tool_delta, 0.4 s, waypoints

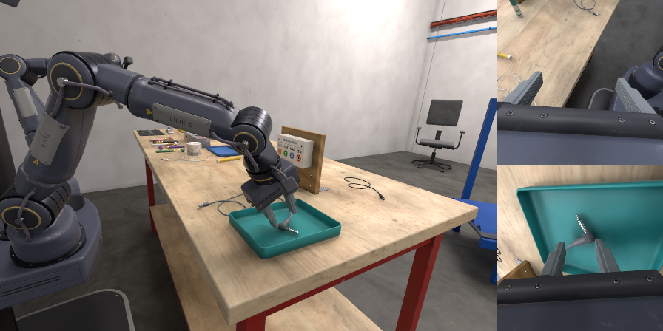R 85 262 505, 36 88 31, -79 46 -41, 44. L -418 58 957, 57 66 -49, -64 -1 -77, 110. Base. Camera 301, 1 28 96, 100 -3 0

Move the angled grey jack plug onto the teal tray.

R501501497500501499504 L500501499500500500500 B501500500
